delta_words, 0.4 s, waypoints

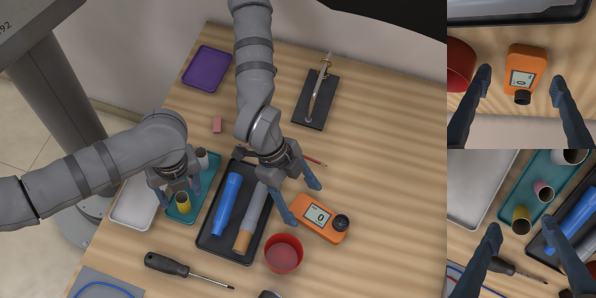R -128 927 376, 0 100 0, 93 0 37, 57. L 135 957 366, 40 87 -29, 57 0 82, 85. Camera 1014, -3 89 46, 100 4 0

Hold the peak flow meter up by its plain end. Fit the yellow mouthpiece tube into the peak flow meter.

R down 9 ccw 1 close 8 L right 2 down 6 away 1 tipaway 0 close 4
